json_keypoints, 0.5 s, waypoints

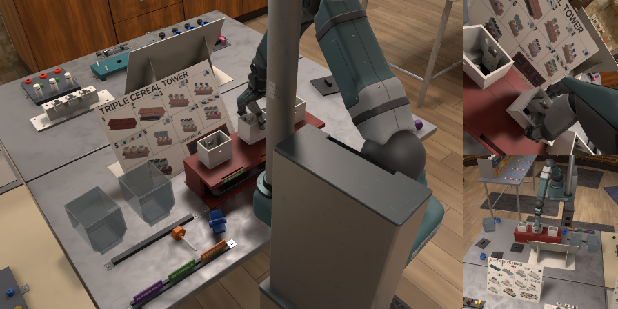R 218 516 971, 9 -26 -96, 8 96 -25, 57, tips 15 12 124, 21 84 126, 5 84 125. Base. Camera -562 -256 1811, 50 56 -66, 73 -69 -4
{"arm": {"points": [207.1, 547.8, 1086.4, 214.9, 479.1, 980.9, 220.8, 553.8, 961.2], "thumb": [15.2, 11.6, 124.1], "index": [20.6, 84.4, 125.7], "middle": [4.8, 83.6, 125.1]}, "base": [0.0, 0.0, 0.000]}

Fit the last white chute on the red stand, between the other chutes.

{"arm": {"points": [203.5, 547.8, 1075.2, 211.9, 486.6, 967.8, 216.7, 546.4, 951.9], "thumb": [16.1, 28.6, 122.2], "index": [20.7, 71.1, 124.7], "middle": [5.1, 74.6, 123.2]}, "base": [-0.1, 0.0, 0.000]}
